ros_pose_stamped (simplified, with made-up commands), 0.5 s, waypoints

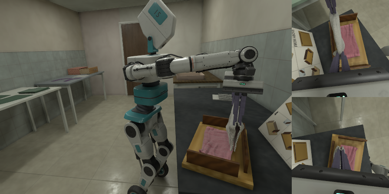R 617 -323 1026, 1 -24 -97, -100 -6 1, 4. L 600 -99 1028, 2 -44 -90, -100 -5 0, 8. Base. Camera 611 -963 1321, -52 80 -30, 85 53 -5
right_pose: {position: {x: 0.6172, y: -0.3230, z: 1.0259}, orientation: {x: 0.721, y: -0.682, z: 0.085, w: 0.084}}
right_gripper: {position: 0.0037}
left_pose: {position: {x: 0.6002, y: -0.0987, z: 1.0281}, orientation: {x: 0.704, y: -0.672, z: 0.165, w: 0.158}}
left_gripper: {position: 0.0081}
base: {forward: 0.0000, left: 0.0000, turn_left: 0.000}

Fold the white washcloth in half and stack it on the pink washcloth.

right_pose: {position: {x: 0.5983, y: -0.3243, z: 0.9581}, orientation: {x: 0.715, y: -0.685, z: 0.129, w: 0.046}}
right_gripper: {position: 0.0000}
left_pose: {position: {x: 0.5833, y: -0.0942, z: 0.9597}, orientation: {x: 0.696, y: -0.680, z: 0.201, w: 0.115}}
left_gripper: {position: 0.0047}
